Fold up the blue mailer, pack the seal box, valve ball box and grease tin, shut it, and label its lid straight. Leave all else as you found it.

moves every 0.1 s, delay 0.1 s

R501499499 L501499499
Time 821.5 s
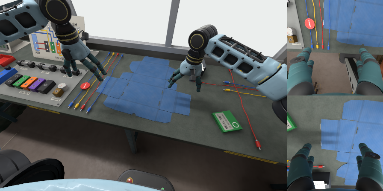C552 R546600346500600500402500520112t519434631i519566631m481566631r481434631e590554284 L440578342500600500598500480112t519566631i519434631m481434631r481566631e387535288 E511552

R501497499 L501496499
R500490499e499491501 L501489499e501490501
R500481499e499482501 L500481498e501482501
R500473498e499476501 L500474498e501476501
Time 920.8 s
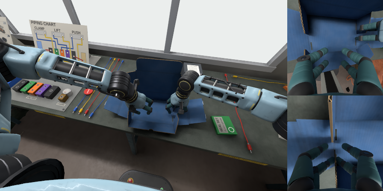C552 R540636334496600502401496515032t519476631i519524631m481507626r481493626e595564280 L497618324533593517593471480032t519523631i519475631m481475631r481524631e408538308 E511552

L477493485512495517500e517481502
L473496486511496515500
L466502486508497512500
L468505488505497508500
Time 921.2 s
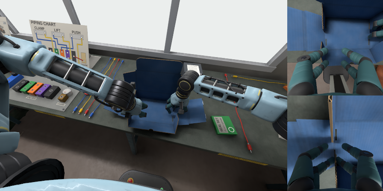C552 R540636334496600502401496515032t519476631i519524631m481507626r481493626e595564280 L489616319515594531598490482032t519523631i519475631m481476631r481524631e412531308 E511552

L479504492
hold
hold
hold
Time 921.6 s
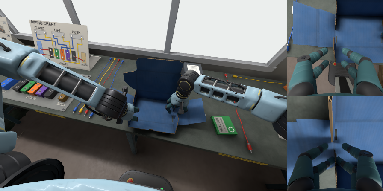C552 R540636334496600502401496515032t519476631i519524631m481507626r481493626e595564280 L479617316506593537599500485032t519523631i519475631m481476631r481524631e409532306 E511552

L500512503505501500500
L500524507511501499500e506524510
L500529507515501498500e508531512
L500525504516500497500
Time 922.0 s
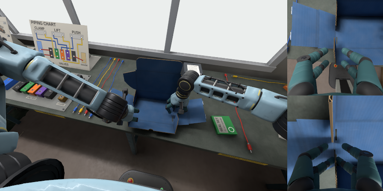C552 R540636334496600502401496515032t519476631i519524631m481507626r481493626e595564280 L479620318506591542599501484032t519523631i519475631m481476631r481524631e410534308 E511552

L500519501517500497500
L500515499518500497500
L501513497519500497500e524522512
L501511497518500497500e537508514
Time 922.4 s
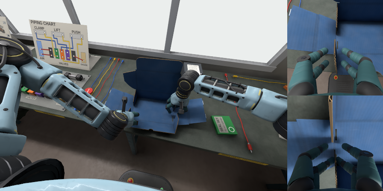C552 R540635334496600502401496515032t519476631i519524631m481507626r481493626e595564280 L479628320509580559599501484032t519523631i519475631m481476631r481524631e414544312 E511552

L501507497513500497500e533500511
hold
hold
hold
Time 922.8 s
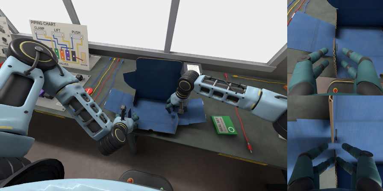C552 R540636334496600502401496515032t519476631i519524631m481507626r481493626e595564280 L479631319511568572599500484032t519523631i519475631m481476631r481524631e425546315 E511552

hold
Lt500496501i500505500m500506500r500496501
hold
R500503499 Lt500496500i500505500m500506500r500496500
